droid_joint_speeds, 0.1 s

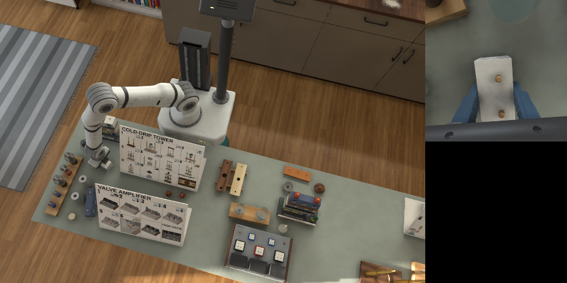R joints 49 50 115 -31 13 -93, 359 -376 795, -4 -13 -99, -97 26 0, 43. Torso joints 562. Base. Camera 824 285 2474, -39 -7 -92, -24 97 3

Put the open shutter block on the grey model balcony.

[0.02, -0.28, 0.11, 0.32, 0.14, -0.35, 0.69, 0.000, 0.000, 0.000, 0.00]
